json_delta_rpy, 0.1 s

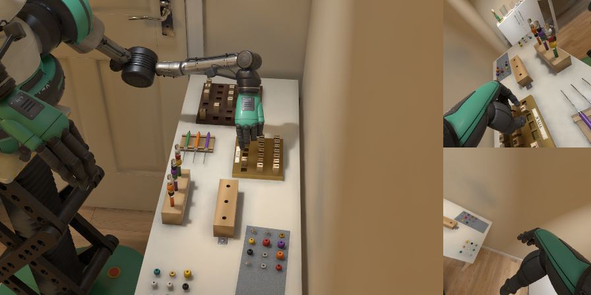R 367 -307 479, -1 0 -100, 100 0 -1, 96, tips 15 -12 123, 21 106 124, 4 106 125, -13 107 122, -28 104 102. L 503 269 85, 1 0 -100, -28 96 0, 11, tips 15 -28 125, 15 -66 126, 6 -43 74, -10 -40 66, -21 -39 60. Base. Camera 795 -789 1036, -24 71 -66, 95 31 0

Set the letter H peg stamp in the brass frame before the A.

{"left": {"position": {"x": -4.3, "y": 6.2, "z": 3.4}, "rotation": {"roll": 0.0, "pitch": 0.0, "yaw": 1.0}}}
